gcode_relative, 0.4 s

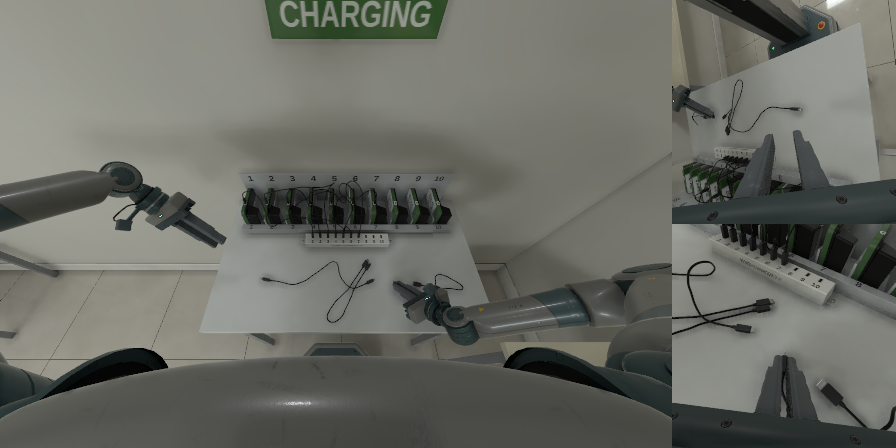R 389 -221 17, 62 34 -71, 47 -88 -1, 7. L 457 353 219, -15 -55 -82, 0 83 -55, 28. Base. Head 0 56. Camera 125 0 804, 56 0 -83, 0 -100 0

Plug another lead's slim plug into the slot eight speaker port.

T1 G91 G1 X1.0 Y-1.8 Z9.8 A-0.2 B-0.2 C-0.6 S0.0
